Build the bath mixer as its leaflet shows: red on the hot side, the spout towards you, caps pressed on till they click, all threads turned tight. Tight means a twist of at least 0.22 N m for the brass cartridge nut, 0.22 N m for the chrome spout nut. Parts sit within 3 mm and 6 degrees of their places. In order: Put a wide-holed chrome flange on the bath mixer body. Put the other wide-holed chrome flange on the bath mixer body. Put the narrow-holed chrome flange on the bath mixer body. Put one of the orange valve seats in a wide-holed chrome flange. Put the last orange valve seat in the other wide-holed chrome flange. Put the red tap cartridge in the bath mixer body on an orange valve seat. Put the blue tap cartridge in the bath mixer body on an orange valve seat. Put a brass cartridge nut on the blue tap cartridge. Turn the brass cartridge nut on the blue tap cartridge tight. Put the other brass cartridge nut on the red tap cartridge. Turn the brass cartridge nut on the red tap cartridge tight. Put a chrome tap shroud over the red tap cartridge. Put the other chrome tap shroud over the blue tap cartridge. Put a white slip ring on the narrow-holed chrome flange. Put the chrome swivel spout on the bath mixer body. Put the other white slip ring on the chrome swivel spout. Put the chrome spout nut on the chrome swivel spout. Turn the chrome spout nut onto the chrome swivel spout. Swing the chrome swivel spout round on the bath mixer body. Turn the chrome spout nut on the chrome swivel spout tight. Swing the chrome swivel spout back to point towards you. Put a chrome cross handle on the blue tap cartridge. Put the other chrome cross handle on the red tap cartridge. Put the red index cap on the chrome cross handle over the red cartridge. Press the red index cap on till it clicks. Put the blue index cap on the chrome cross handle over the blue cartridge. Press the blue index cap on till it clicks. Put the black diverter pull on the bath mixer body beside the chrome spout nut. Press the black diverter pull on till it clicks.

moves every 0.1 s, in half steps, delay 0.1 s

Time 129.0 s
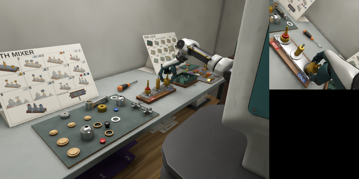C523 R549588498500600500416500554034t515523624i524573625m506572625r490540564l479539558e601549415

R499496496500590500500t502515497i499491499m500490498r500500497l501501498
R497494497501596501500m500491498l501501498
R499496499500604500500i499492499r500500497l501501498
R500496497501610499500t503516496r500500497l500500498
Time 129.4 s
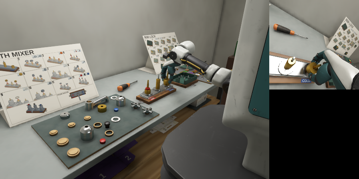C523 R549588498499600500467500595033t514523624i524572626m506571625r490540561l479540555e599558408

R500496497500614497500
R499496499499616499500r500501497l500500498
R499496499499614499500
R500494497500604497500
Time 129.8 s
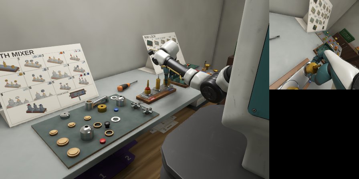C523 R549588498499600500538501593033t515523624i524571625m506570625r490540559l479540553e577560406

R500494497500592497500r500501499l500501499
R500494497500576497500
R500494497500544500500
R500494497500516500500r500501499l500501499
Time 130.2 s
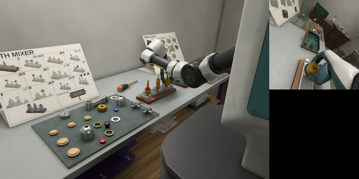C523 R548588498500600500589500545033t514523624i524571625m506571625r490541557l478541552e559548411

hold
hold
Rt502511498i499496499m500495498
R501496499499492501500t501503500i500499500m500499500
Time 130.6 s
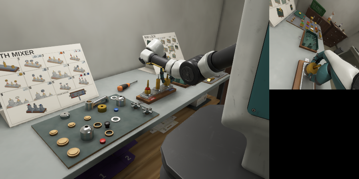C523 R548588498500600501591500542033t514522624i524571625m506571625r490542556l478542551e557546412

R501496499499466501500t500498500i500502500m500502500
R501496499499438499500t500497500i500503500m500503500
R501496496499420499500
R501496496500406500500
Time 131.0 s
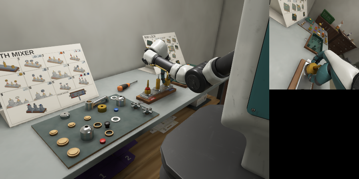C523 R548588498500600500573500568039t515519624i524573625m506573625r490542556l478542551e563552410

R501496496500394500500
R500496497500388500500m500501500r500500503l501498503
R500496497499386501500r500499504l501497504
R500496497499390501500r500498508l500499504
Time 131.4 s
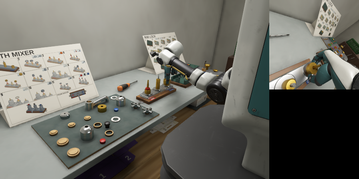C523 R549588498501600500505500600040t515519624i523574625m506574625r490542558l478541552e583561406

R500496497500392503500l500499502
R499496499500400503500l500500502
R499496499500408503500r500500502
R500494497499412501500t501500500l500500502
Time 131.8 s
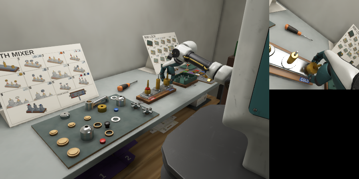C523 R549588498501600500435500576041t514519624i523574625m506575625r490540564l478540556e601555410

R501494499499416501500r500500501
R501496499499418501500t500502500i500498500m500497500l501499503
R500496497499440501500t500505500i500495500m500495500
Rm500495500
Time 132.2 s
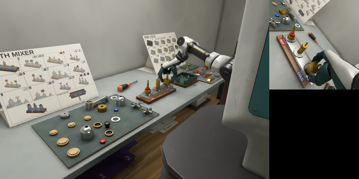C523 R549588498500600500403500526039t515520624i523574625m506573625r491540565l479539559e598546418

R501496496500520500500t500501500i500499500m500499500
R501496496500558500500t500506499i500498499m500497499l500500499
R501496496501578499500t502513497i499495499m500494498r500500497l500500498
R500494497503584500500t502517496i499492498m500491497l501500497
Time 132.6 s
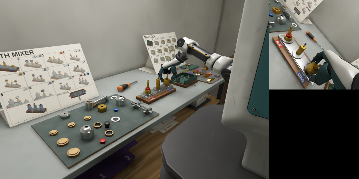C523 R549588498500600499411501546035t514522624i524572625m506572626r491540566l479539559e600548417

R500494497501586501500t502515497r500500497
R500496497500592500500t502516497i499490498m500490497r500500497l501500497
R500494497500600500500
R500494497500608500500r500500497l500500498
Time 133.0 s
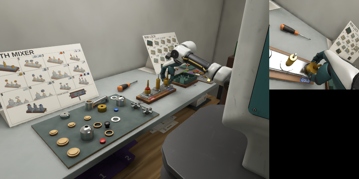C523 R549589498500600500457500590033t515523624i524572625m507571625r491540561l480539555e600556409

R500496497501612499500r499500497l500500498
R500494497501614499500
R500494497501614499500
R500494497499610499500t501517496m499491497r500501498l500501499
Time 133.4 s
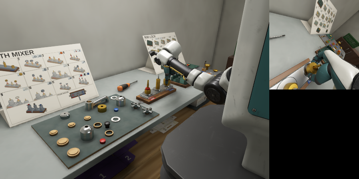C523 R549589498499600500536500593033t515523624i524571625m507571625r490539559l479539553e581561406

R500494497499598499500
R501494499500588497500t502516496i499492498m499492497r500501499
R501494496500562497500t501508499i499496500m500496499
R501494496t501500500i500501500m501500500r500499501l500499501
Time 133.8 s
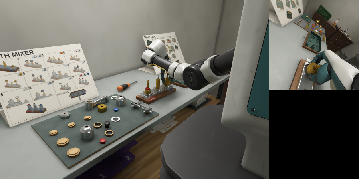C523 R548589498500600500587500549033t515523624i524571625m506571625r490540557l479540552e561550411

R503494497500486500500t500498500i500503500m501503500
R503496497500448500500t500497500i500504500m500504500
R501496496500426500500t500498500i500503500m500503500
R500496497500412500500i500501500
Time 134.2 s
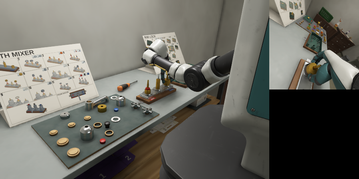C523 R549588498500600500577500564040t515519625i524574625m507574626r490539558l478539553e562551410

R499496499501400501500i500499500
R500496497501396501500i500499500r500500502l501500502
R500496497500396500500r500501505l501500503
R500496497500396500500
